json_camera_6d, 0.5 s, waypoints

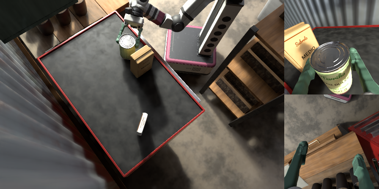R -82 -741 1213, -4 32 95, -11 94 -33, 100. L -65 -236 1075, -27 96 -5, -96 -27 5, 73. Camera 1030, 4 -32 -95
{"right": {"position": [-0.082, -0.741, 1.213], "rotation": [0.993, 0.120, 0.001, -0.113, 0.939, -0.326], "gripper": 0.100}, "left": {"position": [-0.065, -0.236, 1.075], "rotation": [-0.033, -0.063, -0.997, -0.961, -0.272, 0.049], "gripper": 0.073}}

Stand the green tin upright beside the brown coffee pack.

{"right": {"position": [-0.083, -0.742, 1.214], "rotation": [0.993, 0.120, 0.002, -0.113, 0.938, -0.326], "gripper": 0.100}, "left": {"position": [-0.065, -0.236, 1.076], "rotation": [-0.038, -0.062, -0.997, -0.961, -0.271, 0.054], "gripper": 0.100}}
